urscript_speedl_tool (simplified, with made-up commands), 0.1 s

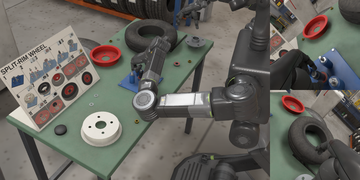R 282 773 1410, 0 100 0, -92 0 39, 93, tips 15 -9 124, 20 101 126, 5 95 126, -10 40 66, -21 39 60. L 28 874 1125, 1 100 1, 85 0 -53, 19, tips 15 -23 125, 15 -70 125, 6 -43 74, -10 -40 66, -21 -40 60. Base. Camera 940, 0 66 75, 100 0 0

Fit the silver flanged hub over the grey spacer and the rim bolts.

right: speedl(in_tool([0.000, 0.000, 0.000, 0.00, 0.00, 0.00]), a=5)
right: rq_move(0)
right: set_thumb([0.000, 0.000, 0.000])
right: set_index([0.000, 0.000, 0.000])
right: set_middle([0.000, 0.000, 0.000])
right: set_ring([0.000, 0.000, 0.000])
right: set_little([0.000, 0.000, 0.000])
left: speedl(in_tool([0.000, 0.000, 0.000, 0.00, 0.00, 0.00]), a=5)
left: rq_move(206)
left: set_thumb([0.000, 0.000, 0.000])
left: set_index([0.000, 0.000, 0.000])
left: set_middle([0.000, 0.000, 0.000])
left: set_ring([0.000, 0.000, 0.000])
left: set_little([0.000, 0.000, 0.000])
set_base([0.000, 0.000, 0.00])
